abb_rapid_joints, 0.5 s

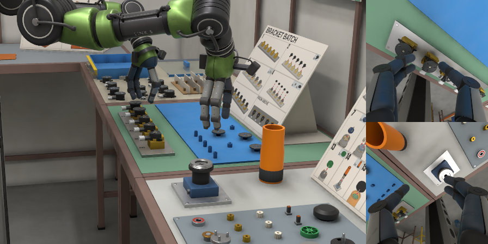R joints 29 -9 110 39 -93 103, 402 -319 958, -1 -1 -100, -60 -80 1, 70, tips 0 -45 146, 12 42 146, -12 43 146. L joints 9 -23 108 39 -74 104, 336 192 884, -2 0 -100, 49 -87 -1, 46, tips 0 32 145, 12 -31 147, -12 -31 147. Torso joints 792. Base. Camera 13 -1514 1311, 24 93 -28, 97 -25 2
T_ROB_R: MoveAbsJ [28.5,-9.3,109.7,39.0,-93.0,103.0], vmax, fine, tool0;
T_ROB_R: g_MoveTo 70.4;
T_ROB_R: Set_thumb [0.0,-45.1,145.6];
T_ROB_R: Set_index [11.5,41.8,146.4];
T_ROB_R: Set_middle [-11.5,43.1,146.5];
T_ROB_L: MoveAbsJ [8.6,-22.6,108.0,38.7,-74.4,104.0], vmax, fine, tool0;
T_ROB_L: g_MoveTo 46.1;
T_ROB_L: Set_thumb [0.0,32.0,145.5];
T_ROB_L: Set_index [11.5,-31.5,147.1];
T_ROB_L: Set_middle [-11.5,-31.0,146.9];
Set_torso [791.6];
Set_base [0.0,0.0,0.0];

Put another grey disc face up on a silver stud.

T_ROB_R: MoveAbsJ [10.4,-3.2,97.7,36.1,-77.0,113.4], vmax, fine, tool0;
T_ROB_R: g_MoveTo 47.4;
T_ROB_R: Set_thumb [0.0,-32.8,145.7];
T_ROB_R: Set_index [11.5,31.2,146.5];
T_ROB_R: Set_middle [-11.5,31.4,146.6];
T_ROB_L: MoveAbsJ [25.7,-16.5,112.6,36.1,-79.8,113.0], vmax, fine, tool0;
T_ROB_L: g_MoveTo 47.2;
T_ROB_L: Set_thumb [0.0,33.1,145.4];
T_ROB_L: Set_index [11.5,-32.1,147.0];
T_ROB_L: Set_middle [-11.5,-31.7,146.9];
Set_base [0.1,0.0,0.0];
